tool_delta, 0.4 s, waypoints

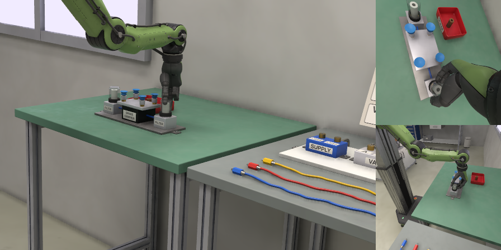R -50 432 1932, -2 82 -57, 6 57 82, 45, tips 15 18 124, 23 77 125, 6 78 125, -10 40 66. Base. Camera 1354, 1 25 97, 100 -4 0

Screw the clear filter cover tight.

R499500499500506509482t502529492i499484497m500482495r500500495 B500500500
